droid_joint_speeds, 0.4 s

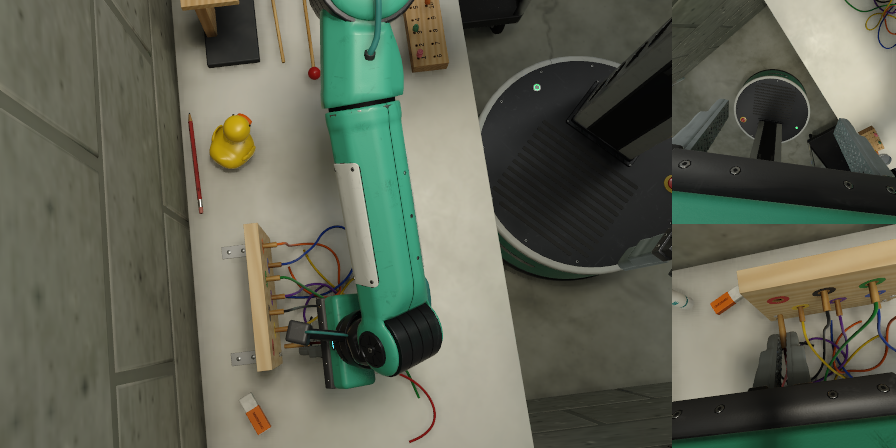R joints 90 28 -111 77 -119 74 -75, 758 -254 124, 37 -37 -85, -71 -71 0, 7. L joints 110 19 -85 99 -69 97 -97, 501 -2 424, 0 0 -100, 0 -100 0, 110. Torso joints 665. Camera 713 -233 964, -13 -11 -99, -62 79 -1

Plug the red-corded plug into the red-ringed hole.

[-0.01, 0.00, 0.00, -0.07, 0.01, -0.04, -0.07, 1.00, 0.00, 0.00, 0.00, 0.00, 0.00, 0.00, 0.00, 0.00, 0.000]
